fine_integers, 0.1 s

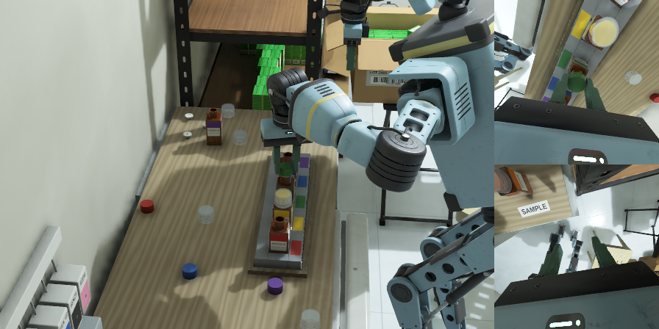R 398 -4 180, -1 0 -100, 50 -86 0, 56. L 274 500 143, -1 0 -100, 71 71 0, 31. Base. Camera -514 1706 1102, 50 -67 -55, -80 -59 -1
39794,-382,18009,30324,8172,-89,5615,27448,49995,14263,-12030,-28932,-17,3094,0,0,0

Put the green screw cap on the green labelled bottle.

39807,-380,17998,30319,8169,-88,5615,27448,49994,13963,-12041,-28930,-20,2495,-13,-3,1
